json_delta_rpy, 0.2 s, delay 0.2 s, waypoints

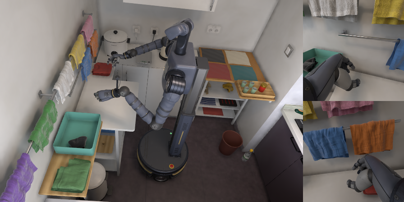R 567 -318 167, 46 65 -61, 89 -34 30, 22, tips 15 21 124, 15 72 126, 6 44 74, -10 40 66, -22 39 60. L 574 116 235, 49 -51 -71, -83 -52 -20, 22, tips 15 -21 124, 15 -72 126, 6 -43 74, -10 -40 66, -21 -39 60. Base. Camera 257 1202 1370, -4 -69 -73, -99 -4 9

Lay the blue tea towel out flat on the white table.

{"right": {"position": {"x": 14.6, "y": -10.1, "z": 10.2}, "rotation": {"roll": 6.7, "pitch": 6.8, "yaw": -12.6}, "thumb": {"thumb_x": -0.2, "thumb_y": -0.1, "thumb_z": 0.4}, "index": {"index_x": 0.2, "index_y": 0.2, "index_z": 0.2}, "middle": {"middle_x": -0.1, "middle_y": 0.1, "middle_z": -0.2}, "ring": {"ring_x": 0.0, "ring_y": 0.0, "ring_z": 0.1}, "little": {"little_x": 0.6, "little_y": -0.8, "little_z": -0.4}}, "left": {"position": {"x": 13.8, "y": -28.8, "z": -6.3}, "rotation": {"roll": -8.0, "pitch": 1.7, "yaw": 8.2}, "grip": 0.22, "thumb": {"thumb_x": -0.1, "thumb_y": -0.1, "thumb_z": 0.0}, "index": {"index_x": -0.2, "index_y": 0.3, "index_z": 0.0}, "middle": {"middle_x": -0.2, "middle_y": -0.3, "middle_z": 0.4}, "ring": {"ring_x": 0.2, "ring_y": 0.0, "ring_z": 0.3}, "little": {"little_x": 0.4, "little_y": -0.2, "little_z": 0.1}}}
